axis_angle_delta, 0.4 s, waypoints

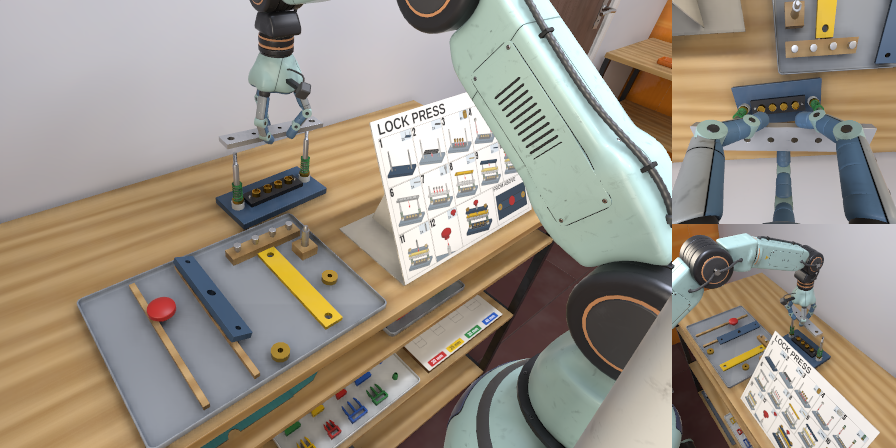R 630 13 185, -2 1 -100, 53 85 0, 42, tips 0 -28 146, 22 11 146, -30 17 147. Base. Camera -29 428 612, 57 -52 -64, -61 -79 9

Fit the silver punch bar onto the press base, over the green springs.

position: 2.1 -1.3 -1.6; rotation: 0.02 -0.10 0.99 6.1; gripper: 2.7; thumb: 0.0 0.2 -0.1; index: -0.4 0.0 -0.1; middle: 0.6 -0.3 -0.1
base: 0.0 0.0 0.0
